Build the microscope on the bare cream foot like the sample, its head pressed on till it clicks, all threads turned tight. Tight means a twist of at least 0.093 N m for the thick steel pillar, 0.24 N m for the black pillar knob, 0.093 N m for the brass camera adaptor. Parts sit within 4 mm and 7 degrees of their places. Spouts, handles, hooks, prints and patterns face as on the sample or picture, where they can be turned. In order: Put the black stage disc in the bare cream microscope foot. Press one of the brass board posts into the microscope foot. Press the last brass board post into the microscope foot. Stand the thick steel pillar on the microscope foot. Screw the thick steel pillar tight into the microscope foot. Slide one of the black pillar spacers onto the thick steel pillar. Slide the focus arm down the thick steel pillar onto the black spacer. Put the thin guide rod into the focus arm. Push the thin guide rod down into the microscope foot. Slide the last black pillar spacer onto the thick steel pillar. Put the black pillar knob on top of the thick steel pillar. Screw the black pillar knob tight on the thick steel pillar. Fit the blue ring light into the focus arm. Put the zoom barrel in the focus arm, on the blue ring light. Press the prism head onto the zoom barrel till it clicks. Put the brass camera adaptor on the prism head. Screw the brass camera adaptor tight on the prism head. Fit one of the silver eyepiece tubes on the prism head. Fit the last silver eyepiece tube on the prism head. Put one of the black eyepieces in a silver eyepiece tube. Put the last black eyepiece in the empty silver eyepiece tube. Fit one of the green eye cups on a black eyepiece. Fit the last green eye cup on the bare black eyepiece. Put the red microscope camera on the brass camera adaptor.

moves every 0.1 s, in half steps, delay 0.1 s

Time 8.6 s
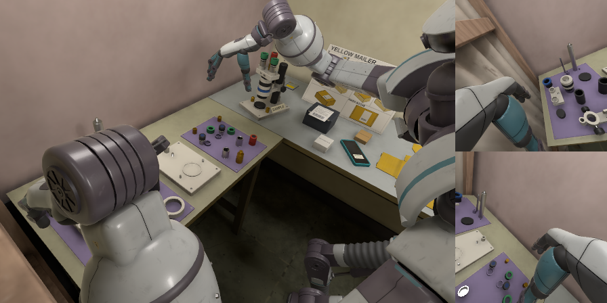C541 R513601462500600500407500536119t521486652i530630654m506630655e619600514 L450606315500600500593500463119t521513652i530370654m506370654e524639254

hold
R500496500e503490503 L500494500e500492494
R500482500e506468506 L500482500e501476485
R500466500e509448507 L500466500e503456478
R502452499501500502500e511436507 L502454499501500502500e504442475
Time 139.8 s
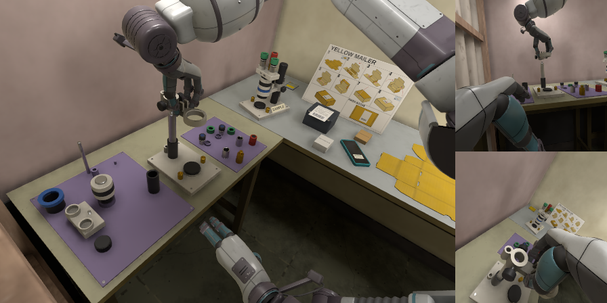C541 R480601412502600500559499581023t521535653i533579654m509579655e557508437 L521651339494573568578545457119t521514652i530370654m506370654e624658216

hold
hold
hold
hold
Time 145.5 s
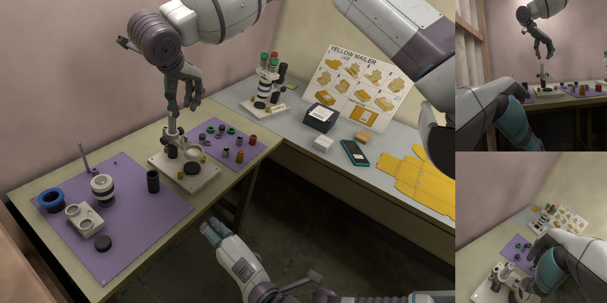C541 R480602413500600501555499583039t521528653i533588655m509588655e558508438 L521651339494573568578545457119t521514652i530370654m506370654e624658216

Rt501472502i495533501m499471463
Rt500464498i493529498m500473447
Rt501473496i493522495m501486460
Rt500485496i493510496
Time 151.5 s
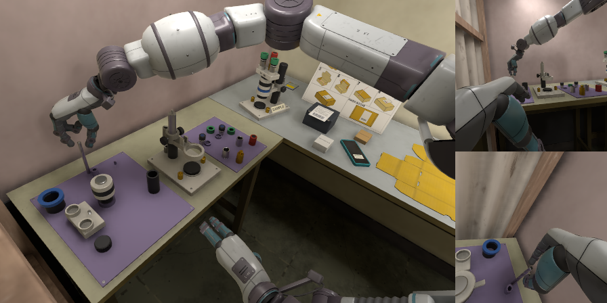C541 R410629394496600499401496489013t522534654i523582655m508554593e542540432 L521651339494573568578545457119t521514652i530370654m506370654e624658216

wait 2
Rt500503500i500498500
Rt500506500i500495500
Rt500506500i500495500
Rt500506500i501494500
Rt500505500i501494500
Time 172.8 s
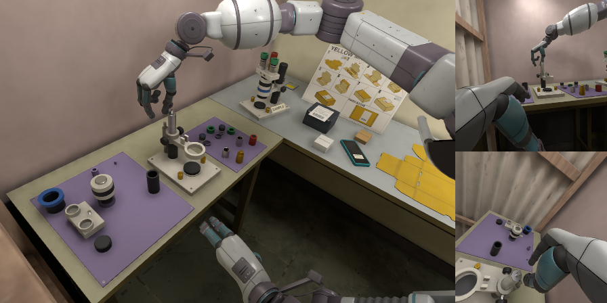C541 R461612420501600500421501439018t521531655i523587657m508554599e587541465 L521651339494573568578545457119t521514652i530370654m506370654e624658216

Rt501460496i510535496m501570548
Ri508522495m502552521
Rm503532503
Rm501513499
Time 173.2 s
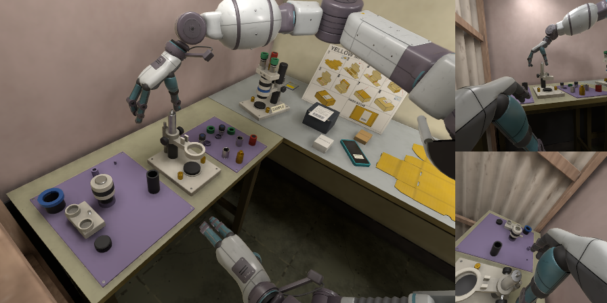C541 R461612420501600500421501439114t522489653i533627655m508620655e587541465 L521651339494573568578545457119t521514652i530370654m506370654e624658216

hold
hold
R499488498500502500500t500503501i501500499m500495500
R501476496500506500500t500506501i501497499m500491500
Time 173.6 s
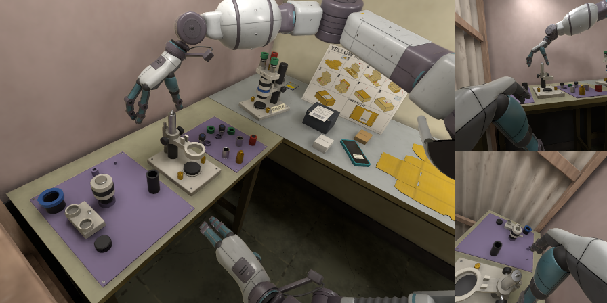C541 R461612420501600500420501439119t522486652i533624655m509630654e587541465 L521651339494573568578545457119t521514652i530370654m506370654e624658216

R503462484500512500500t500509501i501494499m500488500e506470500
R504458469500516500500t500511500i500494498m500489500e506460498
R505470443500524500500t499511500i500493499m500489500e500456494
R508492425500530500500t499511500i500492500m500489500e492458490
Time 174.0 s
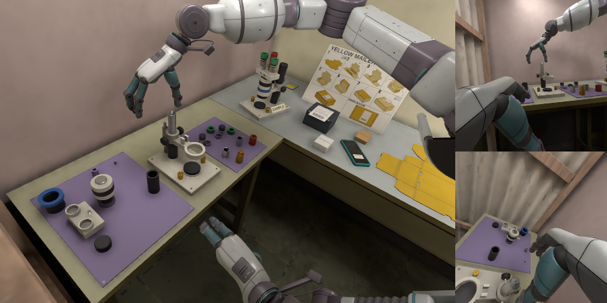C541 R461605415501600500415501447098t522498653i534616655m509616654e588533464 L521651339494573568578545457119t521514652i530370654m506370654e624658216

R509512418500534500500t500511500i500490500m500489500e485460486
R507522423501536502500t500511500i500489500m500489500e477466483
R508534427500536500500t500511500i500489500m500489500e470476481
R508540432498536501500t500511500i500489500m500494500e463490479
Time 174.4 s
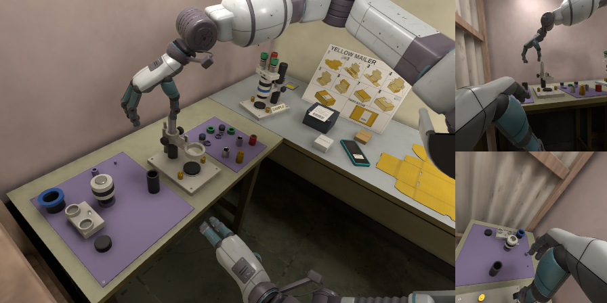C541 R462608399501600500404501470072t521511653i534604654m509603654e583527461 L521651338494573568578545457119t521514652i530370654m506370654e624658216

R505550437498536501500t500509500i500495500m500495500e459500479
R505564443500534500500t500502500i500495500m500496500
R504568456500530500500t500502500
R504570469500524500500t501500500i500498500m500499500
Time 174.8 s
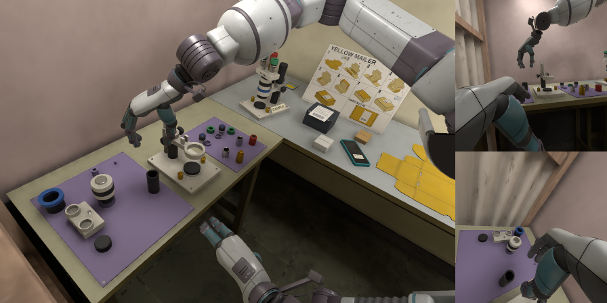C541 R463619386501600500400501495056t521519653i534596655m509596654e574530457 L521651339494573568578545457119t521514652i530370654m506370654e624658216

R502564480500516500500t501507499i500497499m500497499e470532487
R501552491500508500500t500502500i500499500m501500500
R501536496t500503500i500498500m500498500
R501526497t499498501i500501501m500501501
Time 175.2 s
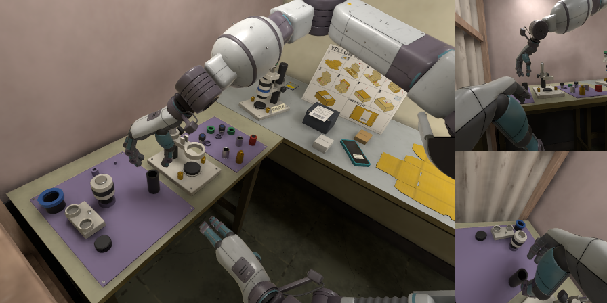C541 R463631383501600500400501505050t522523653i533594654m509594654e569536455 L521651339494573568578545457119t521514652i530370654m506370654e624658216

R500512500i500501500
Rm500501500
hold
hold
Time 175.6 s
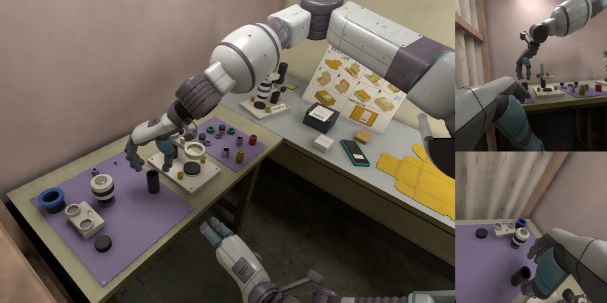C541 R464633383501600500400501505053t521521654i534594654m509594654e569537455 L521651339494573568578545457119t521514652i530370654m506370654e624658216

R500510500500502500500
R500520500
R500532500
R500536500e492516496
R500536500503500501500
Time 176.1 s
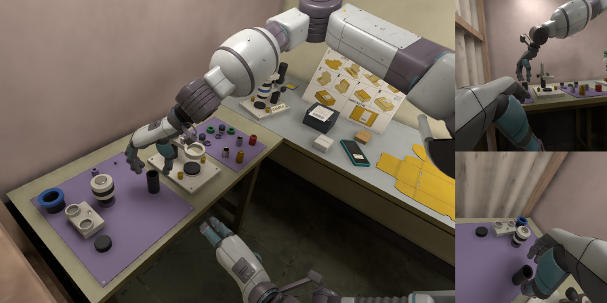C541 R464638383501600500400501506053t521521654i534595654m509594654e568540455 L521651339494573568578545457119t521514652i530370654m506370654e624657216

R500530500
R500524500
R498512501
R500504500
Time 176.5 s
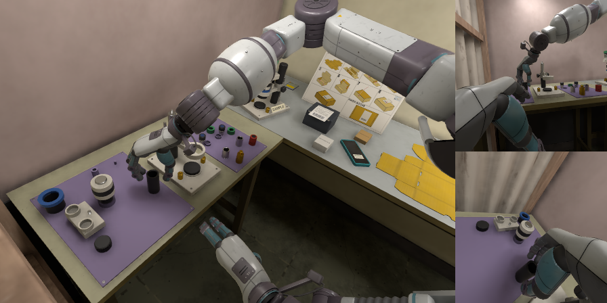C541 R463644383501600501400501506053t521521654i534595654m509594654e567543454 L521651339494573568578545457119t521514652i530370654m506370654e624657216

hold
hold
hold
Rt500505499i500497500m500497500
Rt500506499i500495500m500495500
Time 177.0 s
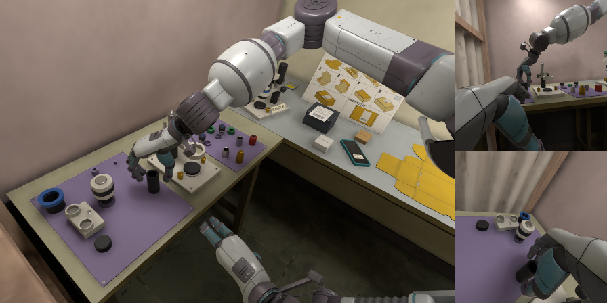C541 R464644383501600501400501506052t521522654i534594654m509594654e567543455 L521651339494573568578545457119t521514652i530370654m506370654e624657216

Rt500506500
Rt500504500i500496500m500495500
Rt500503500i500496500m500495500
Rt500504500i500496500m500495500
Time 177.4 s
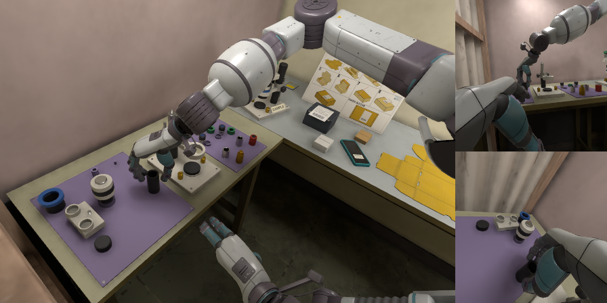C541 R464644383501600501400501506039t521528653i533588654m509588654e567543455 L521651339494573568578545457119t521514652i530370654m506370654e624657216

Ri500496500m500495500
Rt500504500i500496500m500495500
Rt500504500i500496500m500495500
Rt500504500i500496500m500495500
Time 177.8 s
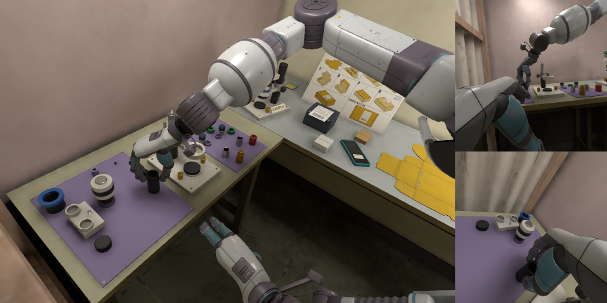C541 R464644383501600501400501506030t522532653i533583654m509582655e567543455 L521651339494573568578545457119t521514652i530370654m506370654e624657216

Rt500499500i500496500m501500500
Ri500495500m500501500
Rt500507499i500498500m500497499
Rt501515497i499497499m499493498
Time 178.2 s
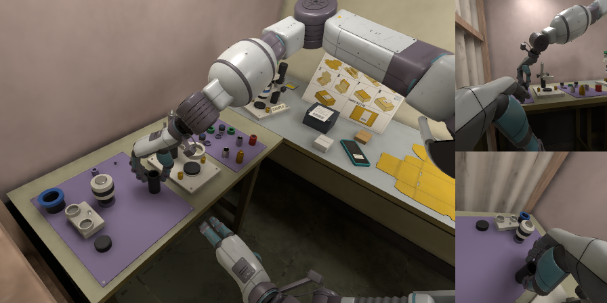C541 R464644383501600501400501506029t521531653i534580655m509581655e567543455 L521651339494573568578545457119t521514652i530370654m506370654e624657216

Rt501513497i499498499m500494498
Rt501512497i499496498m500494498
R500494500
R500482500
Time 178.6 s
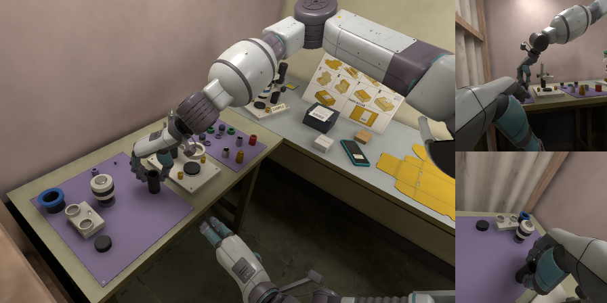C541 R464644383501600501400501506026t522534653i533581654m509581655e567543455 L521651339494573568578545457119t521514652i530370654m506370654e624657216

R500460500e508474504
R501440502e510458503
R500420506t501512497i499495499m500493497e517448505
R503406514t501514496i499494498m500492497e527444510
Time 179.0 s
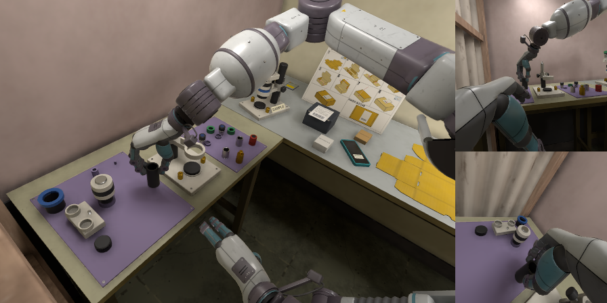C541 R464630384500600501400500506026t522534653i533581654m509580654e569536455 L521651339494573568578546457119t521514652i530370654m506370654e624658216

R504396524t501516496i499493498e539442514
R508400535499500498500i499492498m499491497e544450516
R510402547e551454518
R510406558e561456523
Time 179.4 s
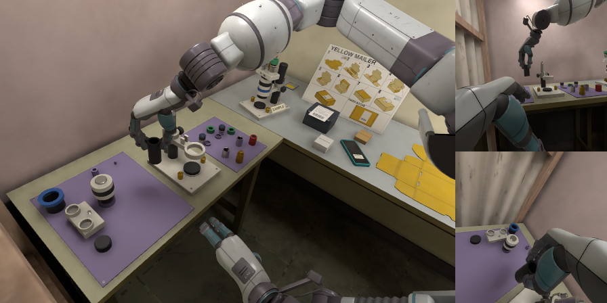C541 R465611390500600500400500506025t522534653i533581654m509580654e579525458 L521651339494573568578546457119t521514652i530370654m506370654e624658216

R514420569e564470524
R513424580e569478527
R517438583e566484524
R515444579e558490520
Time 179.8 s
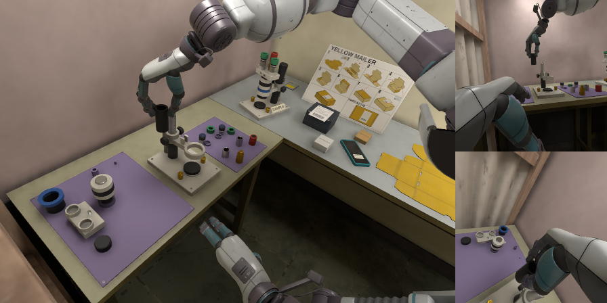C541 R469594408501600500400501506025t522534653i533581654m508580654e592520463 L521651339495573568578545457119t521514652i530370654m506370654e624658216

R512458570e548496517
R510476558e536502513
R506496542e522508509
R503510520e510506505
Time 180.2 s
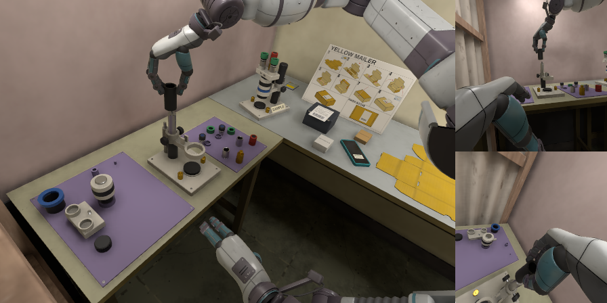C541 R471590419501600500400501506025t522534653i533581654m508580654e601521466 L521651339494573568578545457119t521514652i530370654m506370654e624658216

R500514506
R499510498
R499502498
hold
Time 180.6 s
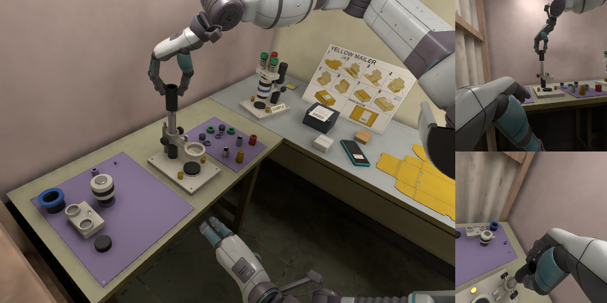C541 R471592419501600500400501506025t522534653i533581654m508580654e601521466 L521651339494573568578545457119t521514652i530370654m506370654e624658216

hold
R502508499501500502500
R502516499
R500520500501500502500
R500518500
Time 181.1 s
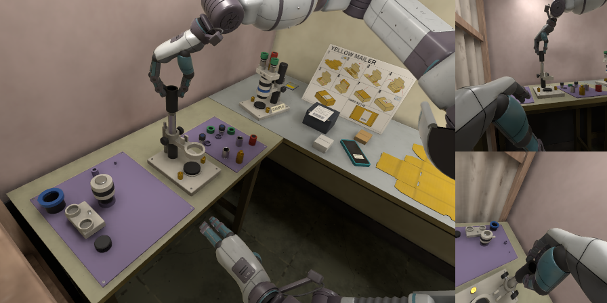C541 R472594419500600501400500506025t522534653i533581654m508580654e601522466 L521651339494573568578545457119t521514652i530370654m506370654e624658216

R500514500t500517496
R500510500
R500508500
R500510500
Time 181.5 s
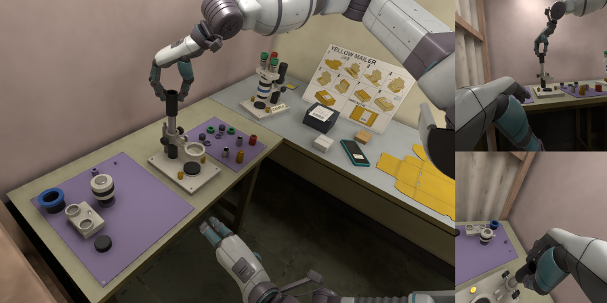C541 R472597419500600501400500506025t522534653i533581654m508580654e601524467 L521651339494573568578545457119t521514652i530370654m506370654e624658216

hold
hold
hold
R500504500
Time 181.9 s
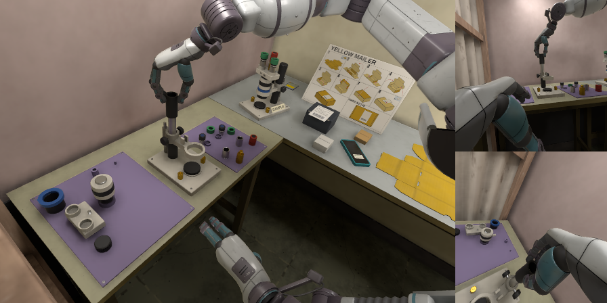C541 R472598419500600501400500506025t521534653i533581654m508580655e601524467 L521651339494573568578545457119t521514652i530370654m506370654e624658216

R500512500
R500528500e496504499
R500540500
R500548500
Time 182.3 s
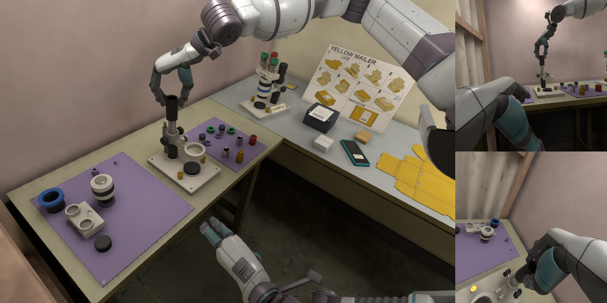C541 R471603419500600501400500506025t521534653i533581654m508580655e600525467 L521651339494573568578545457119t521514652i530370654m506370654e624658216

R500552500
R500548500
R500538500e494512500
R500522500e496504499
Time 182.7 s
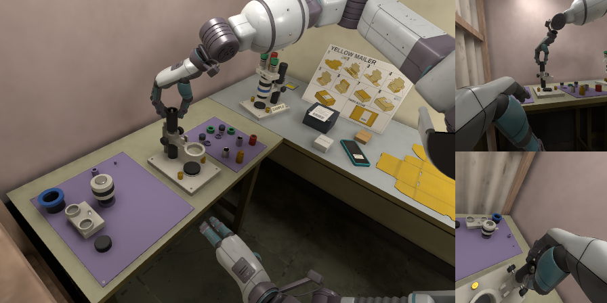C541 R471614419500600501400500506025t521534653i533581654m508580654e598530467 L521651339494573568578545457119t521514652i530370654m506370654e624658216

R502510499
R502504499
hold
hold
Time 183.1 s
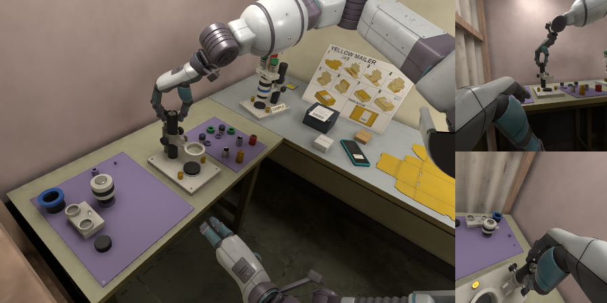C541 R472614419500600501400500506025t521534653i533581654m508580655e598530467 L521651339494573568578545457119t521514652i530370654m506370654e624657216

Rt500512497i500495499m500493498
R501502502500502500500t500504499i500498500m500498499
R501500502t500499500i500501500m500501500
R500500500500502500500
Rt500499500i500501500m500501500
R500500500500502500500i500501500m500501500
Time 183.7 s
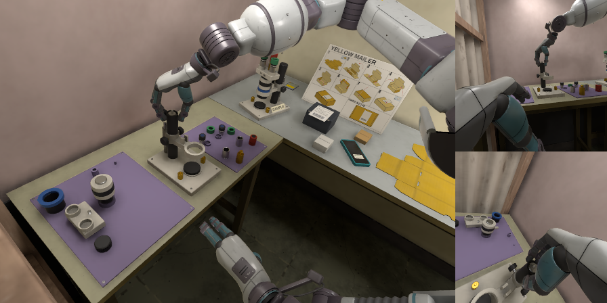C541 R472614419500600501400500507029t521532653i534582654m508582655e598530467 L521651339494573568578545457119t521514652i530370654m506370654e624657216

R500494500t500497500i500503500m500503500
R500484500500500500500t500493500i500508500m500509500
R500470500500498500500t500492500i500508500m500509500
R500460500t500495500
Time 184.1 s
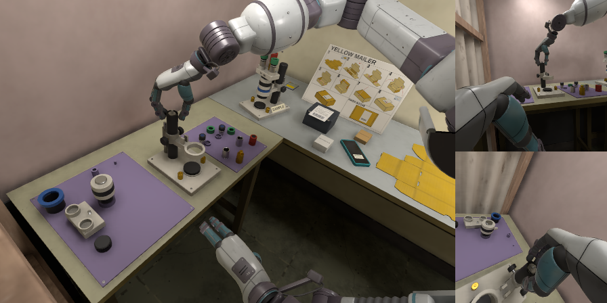C541 R472610419500600501400500507044t521526653i534590654m509590655e599529467 L521651339494573568578545457119t521514652i530370654m506370654e624657216

R500458500500498500500i500502500m500502500e506482498
R500464500e506482498
R500476500e504488499
R500486500e499494498
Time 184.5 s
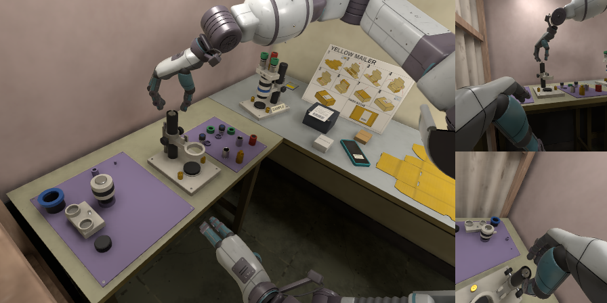C541 R472604419500600501400500507046t521525653i534591654m509591655e600526467 L521651338494573568578545457119t521514652i530370654m506370654e624658216

Re499494498
hold
hold
hold
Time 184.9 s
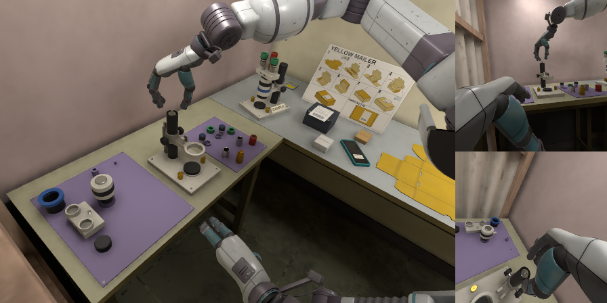C541 R472603419500600501400500507046t521525653i534591654m509591655e600525467 L521651339494573568578545457119t521514652i530370654m506370654e624658216

R498490494500498500500t500499500i500502500m501501500
R495482485500496500500t500496500i500504500m501504500
R490488465500494500500
R483504447499490498500m500503500
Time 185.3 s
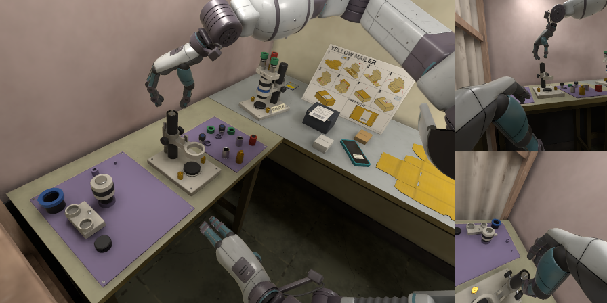C541 R470600414500600501400500503052t521522653i534595654m509595655e598524466 L521651339494573568578545457119t521514652i530370654m506370654e624658216

R477524430499486498500e448496480
R473536418500484500500e439504477
R473544412500480500500e436512476
R473546410498478501500e436514474
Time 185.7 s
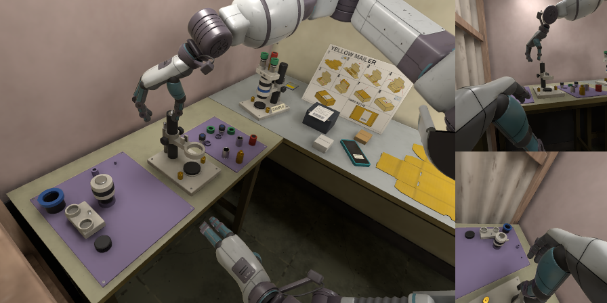C541 R465606399500600501400500492053t521521653i534595654m509595655e586525462 L521651339494573568578545457119t521514652i530370654m506370654e624658216

R473550412500476500500e432516469
R471546413500474500500e433514466
R473550410498472501500e432524464
R473548410498474501500e434522462
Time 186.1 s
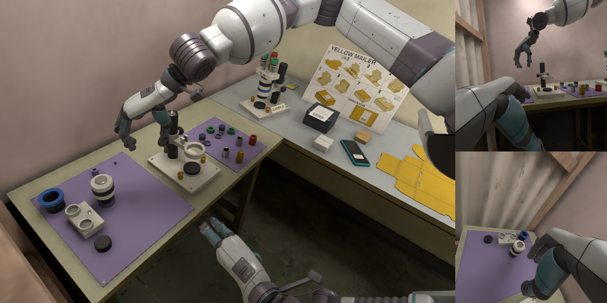C541 R459617381501600501404501474053t521521653i534595654m509595655e571528455 L521651339494573568578545457119t521514652i530370654m506370654e624658216

R475548411498474501500
R473548412500474500500
R473548410499474498500e435532453
R473548410498476501500e435526447
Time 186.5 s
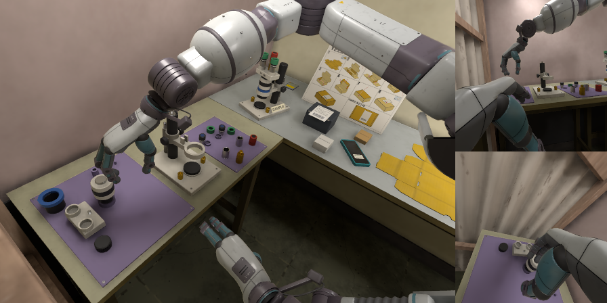C541 R452628360502600500411502454053t521521653i534595654m509595655e556534446 L521651339494573568578545457119t521514652i530370654m506370654e624658216

R473548412498478501500
R474546414500480500500
R477546421500484500500
R478542431498488501500e456530452
